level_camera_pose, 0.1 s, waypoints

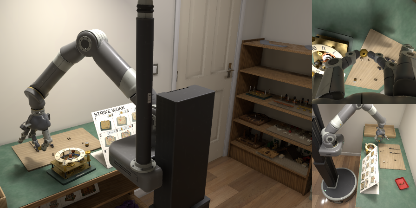R -555 711 1288, -5 100 3, -87 -6 49, 20, tips 0 -23 176, 30 110 169, 0 20 178, -30 113 167. Base. Camera 842, 1 35 94, 100 -3 0
R361678572495600503413494549020t500500500i500500500m500500500r500500500 B500500500

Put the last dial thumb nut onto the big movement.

R368671567495600499400494494006t500506497i500502499m500490497r500503497 B500500501
